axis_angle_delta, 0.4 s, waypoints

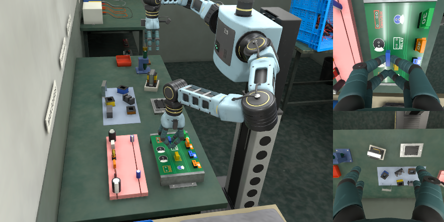R 360 -322 277, 0 0 -100, 0 100 0, 112, tips 19 -66 131, 19 66 131, -19 66 131, -19 -66 131. L 370 244 99, 3 0 -100, -100 2 -3, 3, tips 19 8 131, 19 -10 131, -19 -6 130, -19 4 130. Base. Camera 596 1181 826, -18 -83 -52, -98 19 4

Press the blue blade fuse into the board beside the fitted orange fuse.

right position: 0.0 0.0 0.0
left position: -7.4 3.6 -0.7; rotation: 0.11 0.99 0.02 0.6; gripper: 0.0; thumb: 0.0 -2.0 -1.1; index: 0.0 2.9 -1.8; middle: 0.0 2.6 -1.7; ring: 0.0 -2.6 -1.8
base: 0.0 0.0 0.0
